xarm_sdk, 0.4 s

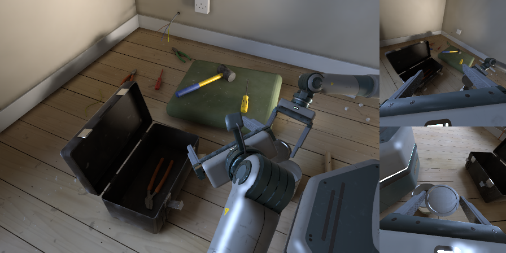R 404 -254 179, 15 73 -67, 98 -19 1, 111. L 502 98 517, 53 -68 -51, -63 -71 31, 128. Camera 337 553 1023, 33 -63 -70, -89 -45 -1
right.set_servo_cartesian([403.7, -254.0, 179.3, 179.4, -48.2, 79.4])
right.set_gripper_position(736)
left.set_servo_cartesian([501.6, 97.6, 516.7, 148.7, -53.7, -15.4])
left.set_gripper_position(850)

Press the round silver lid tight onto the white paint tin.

right.set_servo_cartesian([395.5, -249.7, 178.4, 179.9, -48.5, 81.1])
right.set_gripper_position(673)
left.set_servo_cartesian([501.5, 97.8, 516.7, 148.7, -53.8, -15.4])
